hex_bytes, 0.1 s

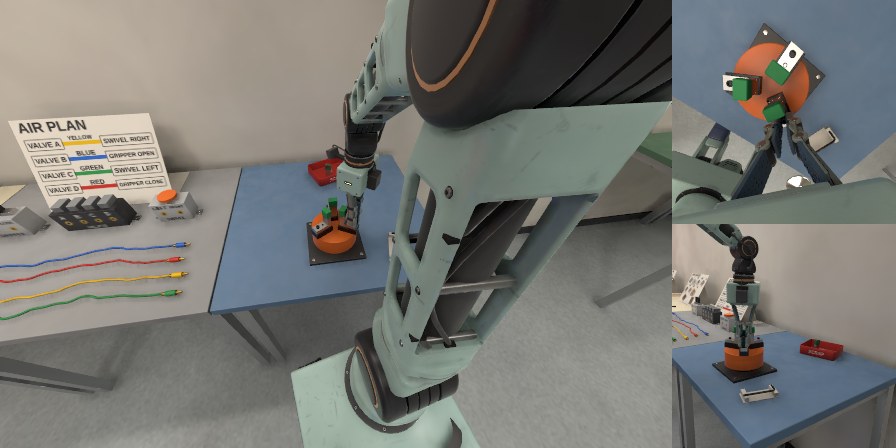R 49 446 429, 0 100 0, 49 0 87, 9. Base. Camera 1390, 0 74 68, 100 0 0

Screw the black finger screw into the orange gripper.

8008008007FD800A42FFF800800800
